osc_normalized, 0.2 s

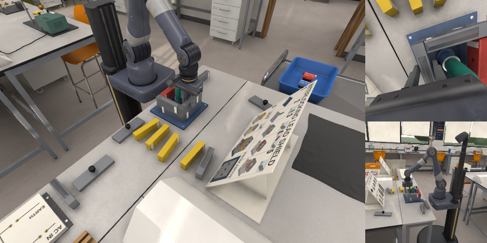R 427 -69 83, -1 -1 -100, -100 0 1, 35. Base. Camera 820 -595 644, -44 54 -72, 79 61 -3

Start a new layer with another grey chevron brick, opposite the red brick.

[-0.002, -0.021, 0.140, -0.001, -0.001, -0.014, 0.37, 0.000, 0.000, 0.000]
